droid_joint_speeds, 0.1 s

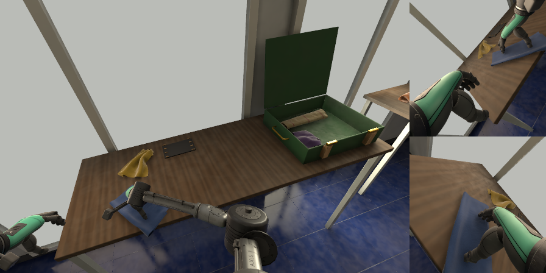R joints 54 27 -70 87 33 -57 40, 551 -25 15, 2 1 -100, 93 37 2, 96, tips 15 -7 124, 21 106 124, 4 106 125, -13 107 122, -28 104 102. L joints 19 64 -28 118 51 -48 17, 481 229 98, 14 -7 -99, -90 41 -16, 65, tips 15 -6 124, 21 -87 125, 4 -87 125, -12 -87 122, -28 -90 109. Torso joints 325. Base. Camera 60 -213 700, 75 -17 -63, -29 -95 -8

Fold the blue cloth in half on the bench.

[0.02, 0.01, -0.11, 0.10, -0.25, -0.23, 0.59, 0.00, 0.000, 0.000, 0.000, 0.000, 0.000, 0.000, 0.000, 0.000, 0.000, 0.000, 0.000, 0.000, 0.000, 0.000, 0.000, 0.00, 0.00, 0.00, 0.00, 0.00, 0.00, 0.00, 0.32, 0.000, 0.000, 0.000, 0.000, 0.000, 0.000, 0.000, 0.000, 0.000, 0.000, 0.000, 0.000, 0.000, 0.000, 0.000, 0.002, 0.000, 0.000, 0.00]
